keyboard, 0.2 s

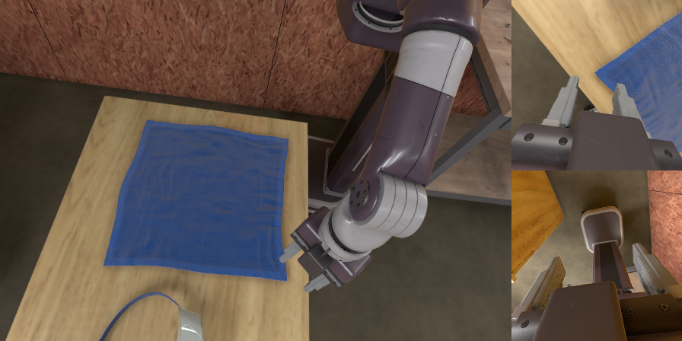R 79 389 904, 0 100 0, 18 0 98, 94. L 137 534 135, -20 98 -9, -65 -7 76, 48. Camera 1635, 10 86 50, 99 -12 0

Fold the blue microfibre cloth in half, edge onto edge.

L> a6 f18 w2 i1 l1 x1
